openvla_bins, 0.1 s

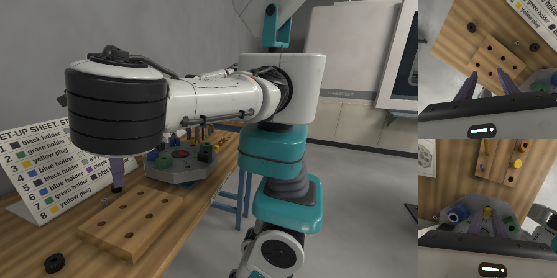R -77 -6 1010, -2 94 35, 96 12 -26, 26. L -229 92 539, -2 94 35, -36 -33 87, 60. Base. Camera 472, 2 -94 -35

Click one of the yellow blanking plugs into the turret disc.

128 131 129 128 128 128 0 128 128 128 128 128 128 119 128 128 128
